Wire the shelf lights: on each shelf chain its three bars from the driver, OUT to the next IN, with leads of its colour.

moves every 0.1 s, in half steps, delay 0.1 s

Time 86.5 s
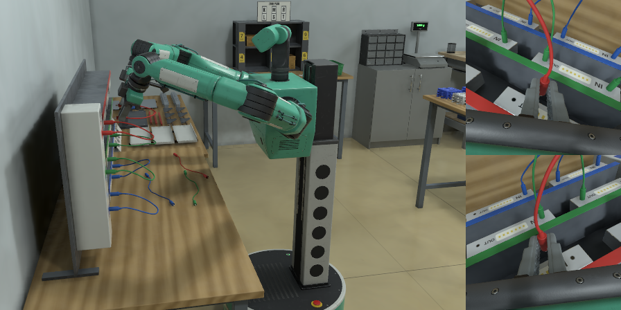C520 R397610690467585458519463409011e438583800 L407612644453585525519537409011e519586600

R501498507 L503498508
hold
hold
hold
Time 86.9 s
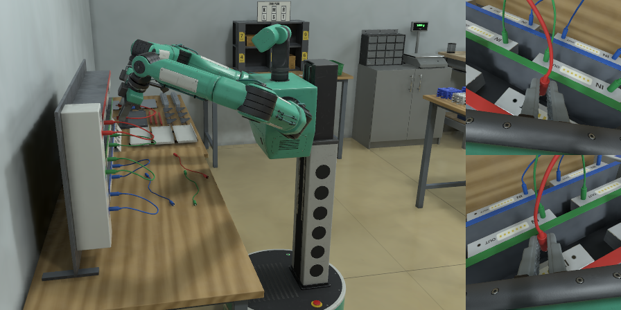C520 R397611690467585458519463409011e438583800 L408612645453585525519537409011e519586600

R501494494 L498494510
R501490483 L492490518
R498484471 L487484529e478482519
R495478463 L482482534
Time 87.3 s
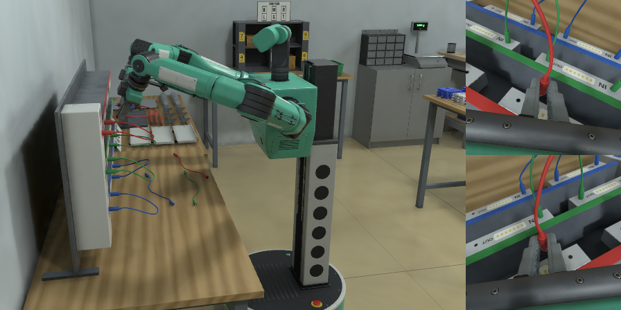C520 R397610688468585458519463409011e438583798 L406611646453585525519537409011e518586601

R494480464499500502500 L481482531
R492486474 L481486522501500503500
R489492486 L483492512
R486496496 L485496504
